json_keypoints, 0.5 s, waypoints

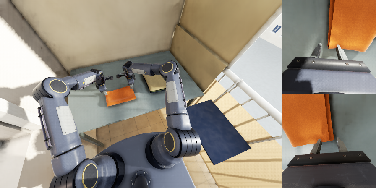R 629 -113 825, 8 0 -100, 100 0 8, 50. L 630 110 825, 10 0 -100, -100 0 -10, 50. Base. Camera 43 -22 1542, 53 -17 -83, -31 -95 0
{"right": {"points": [618.9, -112.8, 944.9, 593.7, -113.0, 822.4, 663.7, -112.7, 828.1]}, "left": {"points": [618.5, 110.8, 944.4, 595.4, 110.2, 821.6, 664.9, 110.4, 828.4]}, "base": [0.0, 0.0, 0.000]}

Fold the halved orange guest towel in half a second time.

{"right": {"points": [636.6, -112.1, 945.5, 583.7, -112.7, 828.7, 673.5, -112.3, 822.7]}, "left": {"points": [627.4, 108.3, 947.1, 585.3, 108.8, 826.8, 671.1, 108.9, 827.4]}, "base": [0.3, 0.0, 0.000]}
